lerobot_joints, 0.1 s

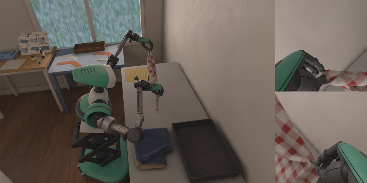R joints 96 41 -43 118 63 -94 42, 523 -85 294, 25 10 -96, 90 35 27, 0, tips 19 46 122, 23 60 126, 4 60 125, -13 53 122, -27 55 109. L joints 121 67 -51 90 88 -85 9, 543 345 445, 38 -11 -92, -88 25 -39, 0, tips 17 -47 121, 22 -61 126, 3 -59 125, -13 -53 122, -27 -55 110. Torso joints 149. Base. Camera 291 -1136 1173, 6 78 -62, 99 -13 -6
{"right_j1.pos": 95.8, "right_j2.pos": 40.9, "right_j3.pos": -43.1, "right_j4.pos": 118.4, "right_j5.pos": 63.0, "right_j6.pos": -93.5, "right_j7.pos": 41.9, "right_grip.pos": 0, "right_thumb_x.pos": 18.6, "right_thumb_y.pos": 46.3, "right_thumb_z.pos": 121.7, "right_index_x.pos": 22.7, "right_index_y.pos": 60.2, "right_index_z.pos": 126.2, "right_middle_x.pos": 3.7, "right_middle_y.pos": 59.6, "right_middle_z.pos": 125.3, "right_ring_x.pos": -12.5, "right_ring_y.pos": 53.4, "right_ring_z.pos": 121.9, "right_little_x.pos": -27.3, "right_little_y.pos": 55.0, "right_little_z.pos": 109.4, "left_j1.pos": 121.4, "left_j2.pos": 66.7, "left_j3.pos": -50.6, "left_j4.pos": 90.2, "left_j5.pos": 87.5, "left_j6.pos": -85.3, "left_j7.pos": 9.5, "left_grip.pos": 0, "left_thumb_x.pos": 17.1, "left_thumb_y.pos": -46.9, "left_thumb_z.pos": 121.1, "left_index_x.pos": 21.6, "left_index_y.pos": -60.6, "left_index_z.pos": 125.7, "left_middle_x.pos": 3.5, "left_middle_y.pos": -59.0, "left_middle_z.pos": 124.7, "left_ring_x.pos": -12.6, "left_ring_y.pos": -53.5, "left_ring_z.pos": 121.7, "left_little_x.pos": -27.3, "left_little_y.pos": -55.4, "left_little_z.pos": 109.6, "t1.pos": 149.4, "forward.pos": 0.0, "left.pos": 0.0, "turn_left.pos": 0.0}

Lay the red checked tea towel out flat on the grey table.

{"right_j1.pos": 95.7, "right_j2.pos": 40.8, "right_j3.pos": -42.8, "right_j4.pos": 118.3, "right_j5.pos": 63.8, "right_j6.pos": -93.7, "right_j7.pos": 41.8, "right_grip.pos": 0, "right_thumb_x.pos": 19.0, "right_thumb_y.pos": 66.5, "right_thumb_z.pos": 111.5, "right_index_x.pos": 20.3, "right_index_y.pos": 41.5, "right_index_z.pos": 118.3, "right_middle_x.pos": 3.9, "right_middle_y.pos": 52.0, "right_middle_z.pos": 122.0, "right_ring_x.pos": -12.6, "right_ring_y.pos": 53.4, "right_ring_z.pos": 121.9, "right_little_x.pos": -27.2, "right_little_y.pos": 54.9, "right_little_z.pos": 109.5, "left_j1.pos": 123.1, "left_j2.pos": 66.3, "left_j3.pos": -52.0, "left_j4.pos": 93.5, "left_j5.pos": 80.8, "left_j6.pos": -88.3, "left_j7.pos": 17.3, "left_grip.pos": 0, "left_thumb_x.pos": 18.0, "left_thumb_y.pos": -64.4, "left_thumb_z.pos": 112.5, "left_index_x.pos": 20.2, "left_index_y.pos": -42.8, "left_index_z.pos": 118.7, "left_middle_x.pos": 4.1, "left_middle_y.pos": -52.5, "left_middle_z.pos": 122.0, "left_ring_x.pos": -12.6, "left_ring_y.pos": -53.4, "left_ring_z.pos": 121.7, "left_little_x.pos": -27.2, "left_little_y.pos": -55.4, "left_little_z.pos": 109.6, "t1.pos": 149.3, "forward.pos": 0.0, "left.pos": 0.0, "turn_left.pos": 0.0}
